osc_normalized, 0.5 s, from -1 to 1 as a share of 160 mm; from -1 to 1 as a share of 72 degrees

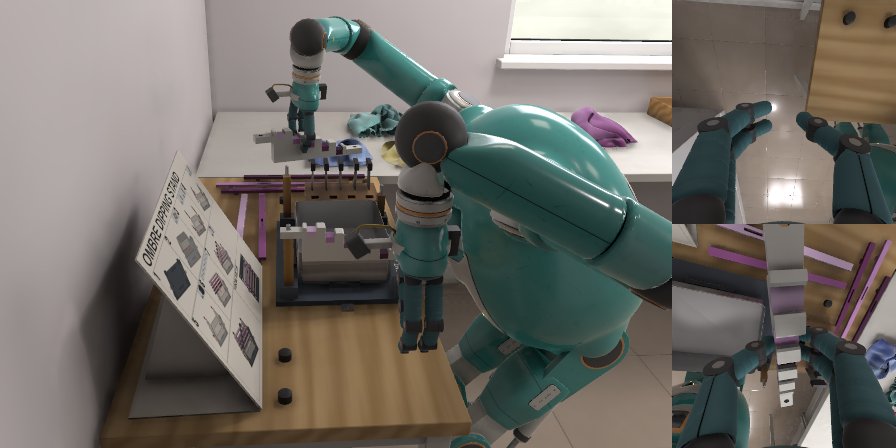R 447 -192 221, 5 -17 -98, 29 -94 18, 17, tips 0 -17 145, 12 17 146, -12 17 146. L 334 512 227, 0 0 -100, 2 -100 0, 26, tips 0 22 145, 12 -21 147, -12 -21 146. Base. Camera 475 1084 648, -8 -89 -44, -100 7 3

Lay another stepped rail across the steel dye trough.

[-0.328, -0.053, -0.335, -0.024, -0.011, -0.195, 0.96, 0.000, 0.000, 0.000, 0.000, 0.000, 0.000, 0.000, 0.000, 0.000, 0.000, 0.000, 0.000, 0.000, 0.000, 0.000, 0.58, 0.000, 0.000, 0.000, 0.000, 0.000, 0.000, 0.000, 0.000, 0.000, 0.000, 0.000, 0.000]
